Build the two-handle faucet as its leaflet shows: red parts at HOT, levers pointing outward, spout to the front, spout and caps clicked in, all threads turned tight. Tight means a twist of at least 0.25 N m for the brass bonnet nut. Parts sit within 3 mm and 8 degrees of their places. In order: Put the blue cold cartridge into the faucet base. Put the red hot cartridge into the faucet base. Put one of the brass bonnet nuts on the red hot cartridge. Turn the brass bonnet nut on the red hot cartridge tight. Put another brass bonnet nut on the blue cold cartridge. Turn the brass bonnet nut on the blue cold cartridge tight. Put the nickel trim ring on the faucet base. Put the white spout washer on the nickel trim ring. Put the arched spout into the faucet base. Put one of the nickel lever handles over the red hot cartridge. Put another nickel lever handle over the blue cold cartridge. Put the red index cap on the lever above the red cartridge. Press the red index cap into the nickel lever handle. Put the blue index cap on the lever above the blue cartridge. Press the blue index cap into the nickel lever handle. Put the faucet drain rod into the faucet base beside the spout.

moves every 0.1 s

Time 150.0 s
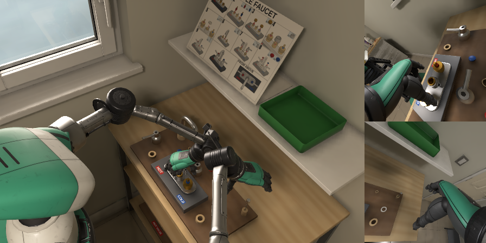C546 R548726398500600500595500531096t515488623i521606624m504606625r487607622l472604602e511687306 L500781451500600501599500488066t515508624i516397625m506457582r490460566l479461559e450705460

Lm500501494
Lm500499497
L500499500t500498501i500503501m500499497
L502495498500498500500t500492501i500508501
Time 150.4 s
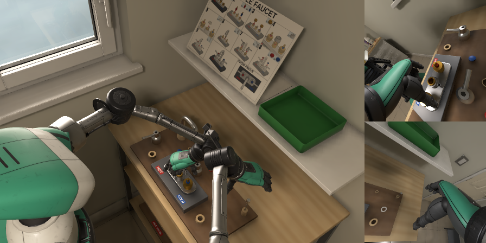C546 R548726398500600500595500531096t515488623i521606624m504606625r487607622l472604602e511687306 L500781451500600501599500488070t515511623i515396624m506456575r490460566l479461559e450705460

L505490495500494500500t500487501i500511501
L511489489500488500500t501487501i500512499
L518490483500482500500i500512491
L524494478500476500500t500496499i500514484
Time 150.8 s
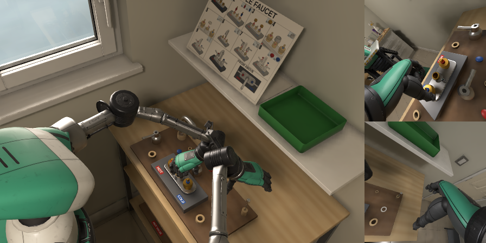C546 R548726399500600500595500531096t515488623i521606624m504606625r487607622l472604602e511687306 L504777447500600501600500504048t516497626i515412623m506456574r490460566l479461559e453705457

L527497475500471499500t500499497i501512484e521505479
L527499475500467499500t500495494i501508491
L527500476500465499500t501490486i501503497
L525504477500465500500t500489484i500502500
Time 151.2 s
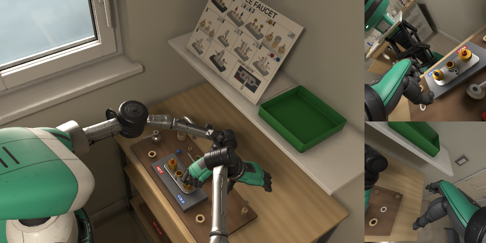C546 R548726398500600500595500531096t515488623i521606624m504606625r487607622l472604602e511687306 L517776436499600501585500553033t516488616i516424608m506456574r490460566l479461559e461708448

L525505477500464499500t500490487i500501500
L525507478500464499500t499500502i500503500
L525509478500464499500t500500503i501505498m500500497r500499498l500499498e502506495
L524513478500465499500t500499498i500501500m500500499r500500501l501500500e500506498
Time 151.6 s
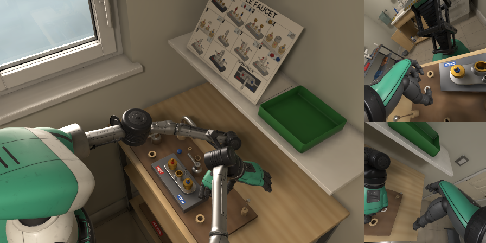C546 R548726398500600500595500531096t515488623i521606624m504606625r487607622l472604602e511687306 L527780427498600501548500588027t516484612i517428607m506456573r490460565l479461558e464712443

L523515479500466498500t500494494i500501500r500500499
L521520481500468498500t500493494i500502499m500500498r500500498l500500498
L518525484500471499500t501493497i501505498m500500497l500500497
L513526488500478499500t501502500i500497501m500500502r500500501l500500501
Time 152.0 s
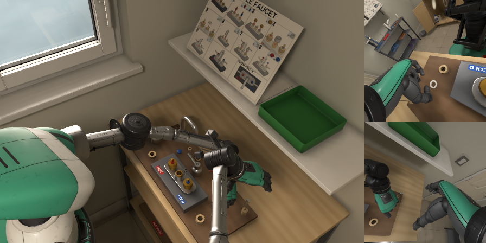C546 R548726399500600500595500531096t515488623i521606624m504606625r487607622l472604602e511687306 L535789419498600500507500600017t516476605i517431606m506456571r490460563l479461557e463716443

L508524494500484498500t500504501m500500503l500500502
L503519498500491498500l500500502
L501513500500496499500r500500501l500500501
L500506500
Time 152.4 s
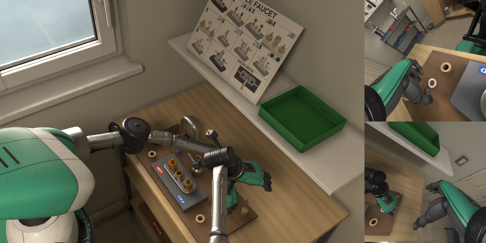C546 R548726399500600500595500531096t515488623i521606624m504606625r487607622l472604602e511687306 L537796418499600500495500600025t516481606i517426608m506456574r490460566l479461559e462720442

hold
hold
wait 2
L500501499
L500503499500500501500
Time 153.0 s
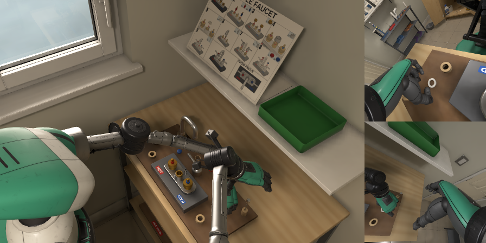C546 R548726399500600500595500531096t515488623i521606624m504606625r487607622l472604602e511687306 L537796418499600500495500600025t516481606i517426608m506456574r490460566l479461559e462721442

L500505499
L500506500
L500506500
L500505500
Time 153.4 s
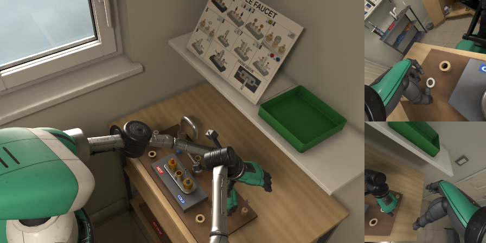C546 R548726398500600500595500531096t515488623i521606624m504606625r487607622l472604602e511687306 L537799418498600500495500600025t516481606i517426608m506456574r490460566l479461559e463722440

L500505500
L500505500
L500505500
L500505499
